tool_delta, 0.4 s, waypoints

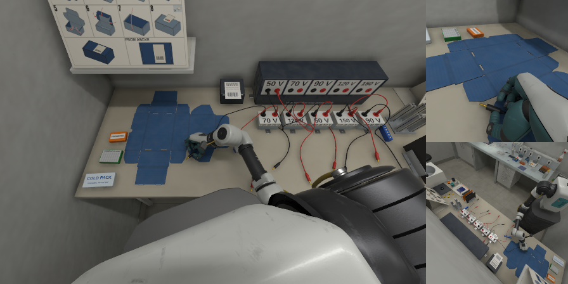R -93 702 338, -35 88 -32, -67 0 74, 10, tips 17 29 106, 18 65 108, 7 44 74, -10 41 66, -21 39 60. Base. Head -20 60. Camera 714, 0 87 49, 100 0 0

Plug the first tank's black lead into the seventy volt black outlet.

R497499515499500501499t500501500i500500500m500500499l500500499 B500500500 E501499
